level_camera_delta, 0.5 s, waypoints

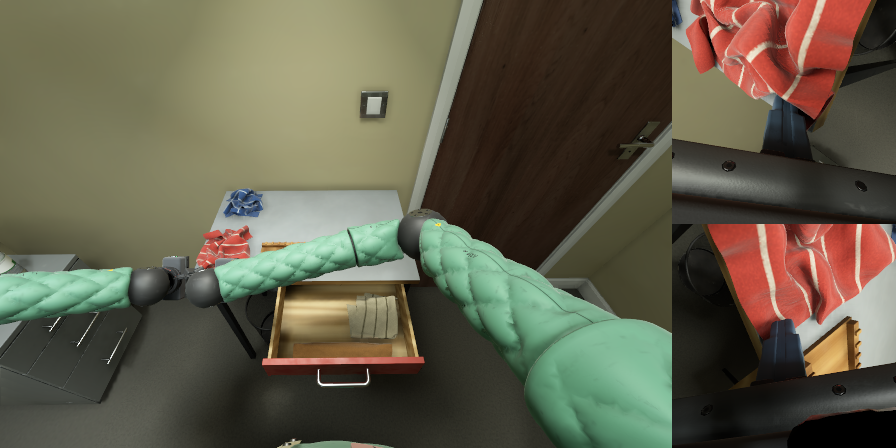R -289 702 466, -1 74 67, 1 -67 74, 0. L -427 702 474, 0 74 67, 0 67 -74, 0. Base. Head 0 46. Camera 1518, 0 72 69, 100 0 0

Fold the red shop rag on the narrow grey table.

R501505498497500499500 L498509494495500500500 B500500500
